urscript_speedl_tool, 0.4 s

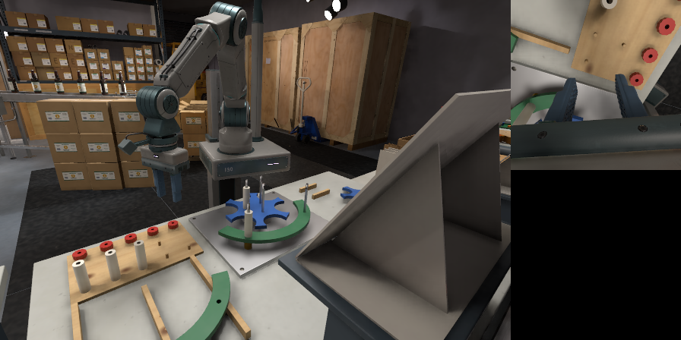R -212 291 579, 0 100 1, -88 0 48, 44. Base. Camera 470, 1 36 93, 100 -2 0

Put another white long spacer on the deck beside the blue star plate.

speedl(in_tool([0.169, 0.055, 0.132, 0.00, 0.00, 0.00]), a=5)
rq_move(153)
set_base([0.000, 0.000, 0.000])
